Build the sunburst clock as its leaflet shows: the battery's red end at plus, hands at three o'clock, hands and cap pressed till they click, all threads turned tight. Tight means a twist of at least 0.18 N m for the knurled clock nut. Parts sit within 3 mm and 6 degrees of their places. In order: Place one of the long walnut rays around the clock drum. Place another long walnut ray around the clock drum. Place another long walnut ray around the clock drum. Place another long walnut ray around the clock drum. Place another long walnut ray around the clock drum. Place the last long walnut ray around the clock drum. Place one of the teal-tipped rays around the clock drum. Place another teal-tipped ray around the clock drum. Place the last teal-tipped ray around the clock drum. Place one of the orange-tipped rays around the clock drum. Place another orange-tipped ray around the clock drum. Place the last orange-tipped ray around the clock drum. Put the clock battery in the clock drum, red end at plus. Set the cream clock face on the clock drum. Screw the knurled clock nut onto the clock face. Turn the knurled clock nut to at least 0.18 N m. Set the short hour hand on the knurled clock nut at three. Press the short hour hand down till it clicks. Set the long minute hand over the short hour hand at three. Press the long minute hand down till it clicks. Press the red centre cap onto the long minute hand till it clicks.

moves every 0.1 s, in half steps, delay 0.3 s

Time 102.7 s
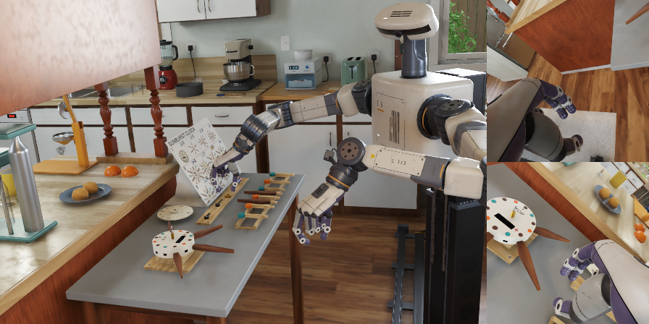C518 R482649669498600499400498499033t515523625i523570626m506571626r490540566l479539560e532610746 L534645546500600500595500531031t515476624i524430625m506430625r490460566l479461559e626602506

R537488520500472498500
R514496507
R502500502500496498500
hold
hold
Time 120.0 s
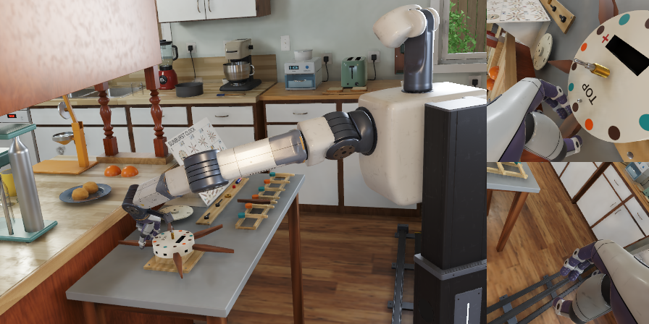C518 R636645721500600500468500595033t515523625i523570626m506571626r490540566l479539560e724604671 L409685639467594510469499405032t514477624i524430626m506430625r490460562l479461556e471605565

L528406524r500500502l500500502
L549420545500500498500r500500502
L570450564500498496500r500500502
L583476579498498496500l501500501
L589492587498500496500
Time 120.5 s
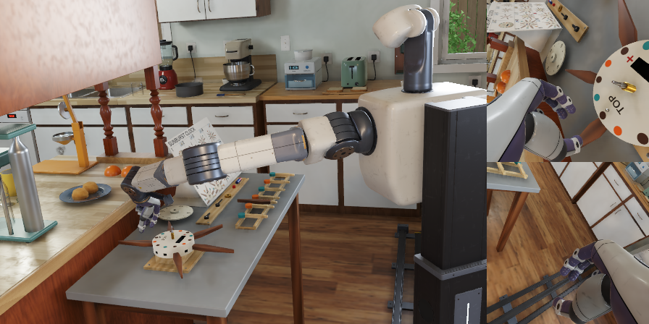C518 R636645721500600501468499595033t515523625i523570626m506571626r490540566l479539560e724604671 L414666644467594510469499405032t514477624i524430625m506430625r490460565l478461558e471596559

L591500587500500496500
L593500586500498496500e494518538
L593500586500498496500e495518546
L594498588500500496500
L595502586500500494500
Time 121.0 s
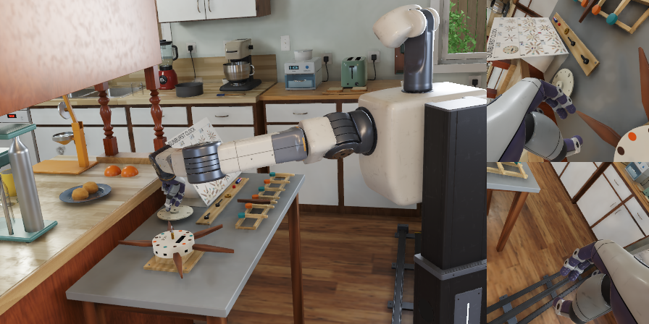C518 R636645721500600500468500595033t515523625i523570626m506571626r490540566l479539560e724604671 L437663666470595508470499405032t514477624i524430625m506430625r490460566l479461559e470599565

L591500587
L591500587500498496500
L593500586500498496500
L591500585500500496500e511520583
L593500586500500496500e517522587
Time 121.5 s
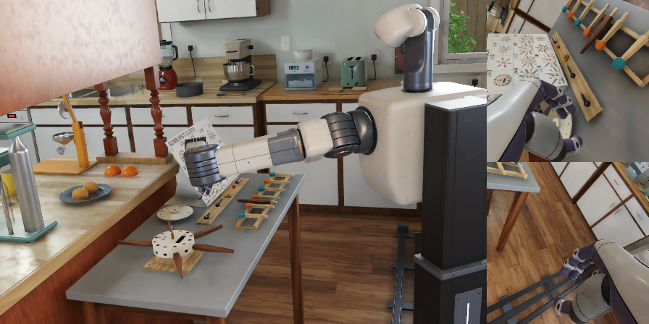C518 R636645721500600500468500595033t515523625i523570626m506571626r490540566l479539560e724603671 L458663686473596508470500405032t514477624i524430625m506430625r490460566l479461559e470606581

L593500586500500496500e524522591
L593500586498498496500e532524594
L593500586e538520596
L591510585500500496500e542518592
L585528579500500496500
